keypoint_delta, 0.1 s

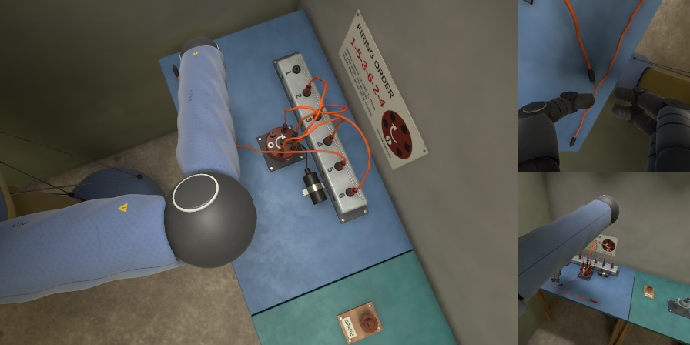R -182 1015 342, -24 97 -9, -70 -24 -68, 28, tips 0 -26 159, 15 24 160, -15 25 160. Base. Camera 1121, 0 98 18, 100 0 0

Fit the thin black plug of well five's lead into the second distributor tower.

R480511507529502503529508488t500500500i500500500m500500500 B500500500
